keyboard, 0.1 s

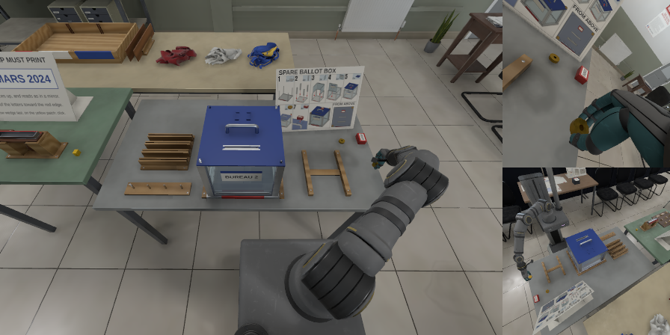R 545 749 523, 0 100 0, 35 0 94, 21, tips 14 22 104, 18 56 106, 4 54 105. Base. Head 0 56. Camera 819, 0 83 56, 100 0 0

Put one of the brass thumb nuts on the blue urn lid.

> r12 x14
